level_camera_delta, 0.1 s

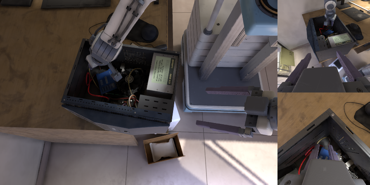R -199 635 347, -39 88 26, 79 18 58, 28. L 145 462 126, -71 64 28, 37 0 93, 80. Camera 728, -5 94 34, 100 5 0

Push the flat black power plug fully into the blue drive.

R497508498500501505500 L500500500500500500500
